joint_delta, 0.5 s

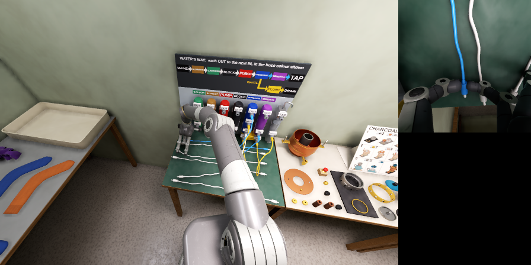R joints 2 83 28 46 -49 67 -154, 777 128 783, -1 5 -100, -92 40 3, 8, tips 0 -18 157, 30 124 157, 0 13 158, -30 124 158. Torso joints 843. Base. Head -8 48. Camera 17 145 1711, 66 -9 -74, -14 -99 0

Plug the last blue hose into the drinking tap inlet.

R505473498546500478529492t500520489i500489508m500472481r500486511 B500500500
